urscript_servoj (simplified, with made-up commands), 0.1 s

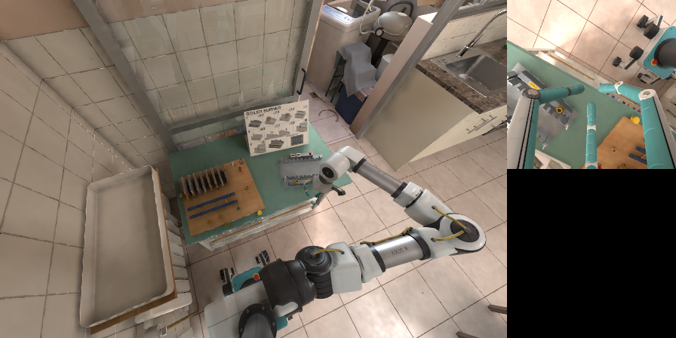R joints 52 107 -52 124 -82 83 110, 301 -430 203, 0 0 -100, 0 100 0, 28, tips 0 -20 200, 18 10 200, -18 10 200. Torso joints 334. Base. Camera 78 -36 1083, 47 -18 -86, -36 -93 -1
servoj([0.9090, 1.8703, -0.9008, 2.1614, -1.4245, 1.4511, 1.9205])
rq_move(214)
set_thumb([0.000, -0.020, 0.200])
set_index([0.018, 0.010, 0.200])
set_middle([-0.018, 0.010, 0.200])
set_torso([0.334])
set_base([0.000, 0.000, 0.0000])

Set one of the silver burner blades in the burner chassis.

servoj([0.8850, 1.9023, -0.8805, 2.1734, -1.4090, 1.4182, 1.9106])
set_thumb([0.000, -0.021, 0.200])
set_torso([0.311])
